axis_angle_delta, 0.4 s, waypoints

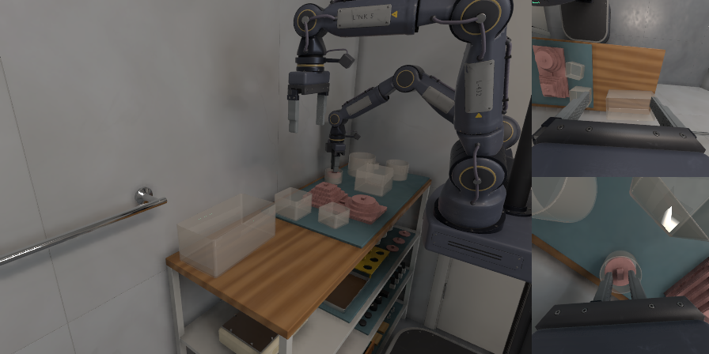R 621 -200 76, 0 0 -100, -70 71 0, 28. L 405 399 387, 0 0 -100, 0 100 0, 110. Base. Camera -11 1080 534, 59 -73 -34, -78 -63 0

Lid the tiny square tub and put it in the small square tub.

right position: -4.3 12.0 3.8; rotation: -0.01 0.00 1.00 25.7
left position: 0.0 0.0 0.0; rotation: 0.94 -0.34 -0.04 0.1
base: 0.0 0.0 0.0
